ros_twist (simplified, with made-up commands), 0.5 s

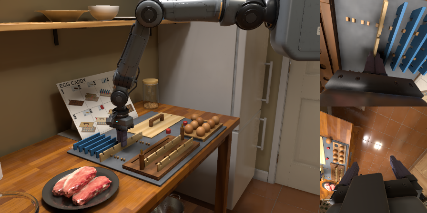R 390 -29 443, 0 0 -100, 0 -100 0, 94. L 93 721 39, 0 0 -100, 49 87 0, 6. Base. Camera -1011 487 559, 95 6 -30, 6 -100 -1

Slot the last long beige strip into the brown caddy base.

right_twist: {linear: {x: 0.000, y: 0.000, z: 0.000}, angular: {x: 0.00, y: 0.00, z: 0.00}}
right_gripper: {position: 0.094}
left_twist: {linear: {x: -0.001, y: -0.004, z: 0.090}, angular: {x: 0.00, y: 0.00, z: 0.00}}
left_gripper: {position: 0.000}
cmd_vel: {linear: {x: 0.000, y: 0.000}, angular: {z: 0.000}}
